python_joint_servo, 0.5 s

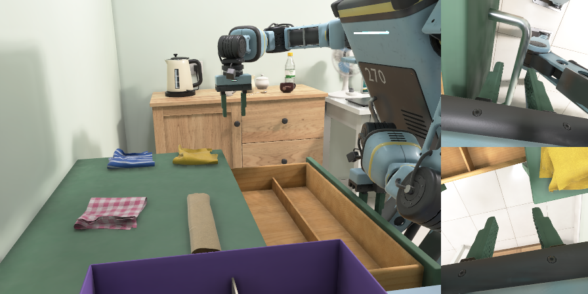R joints 110 60 -88 114 86 -88 -37, 455 -295 912, 0 0 -100, 100 1 0, 50. L joints 54 24 -98 130 24 -102 14, 158 60 695, 3 1 -100, -100 -1 -3, 32. Torso joints 417. Base. Camera 632 909 1153, -10 -95 -28, -99 12 -4
right.servo_j([1.920, 1.052, -1.544, 1.993, 1.507, -1.538, -0.638])
right.gripper.move(0.050)
left.servo_j([0.945, 0.419, -1.706, 2.266, 0.422, -1.780, 0.237])
left.gripper.move(0.032)
torso.move(0.417)
base.move(0.000, 0.000, 0.000)

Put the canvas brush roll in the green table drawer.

left.servo_j([0.964, 0.385, -1.664, 2.376, 0.467, -1.921, 0.274])
left.gripper.move(0.039)
